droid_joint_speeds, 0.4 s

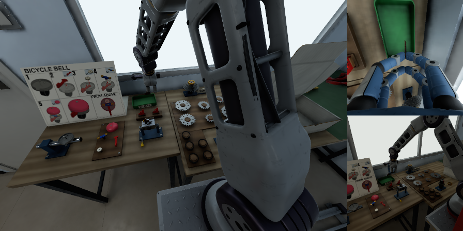R joints -19 31 101 -13 29 29, 918 188 93, 34 1 -94, 94 1 34, 0, tips 19 -5 146, 18 7 146, -18 5 146, -18 -5 146. Torso joints 342. Base. Camera 312 174 504, 67 -13 -73, -20 -98 0

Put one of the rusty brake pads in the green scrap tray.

[0.02, 0.09, -0.06, -0.05, -0.07, 0.03, 1.00, 0.000, 0.000, 0.000, 0.000, 0.000, 0.000, 0.000, 0.000, 0.000, 0.000, 0.000, 0.000, 0.000, 0.000, 0.000, 0.000]
